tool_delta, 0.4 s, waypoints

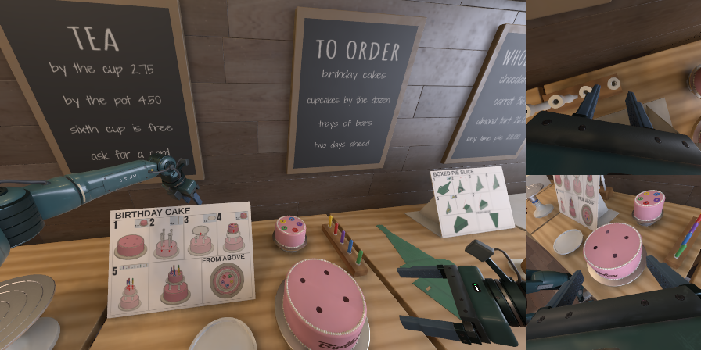R 299 374 234, -68 58 45, 55 1 83, 110. L -273 368 588, 15 89 43, 94 1 -34, 46. Base. Camera 575, 0 40 92, 100 0 0

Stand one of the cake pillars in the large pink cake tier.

R500500500 L500499572500500500500 B500500500
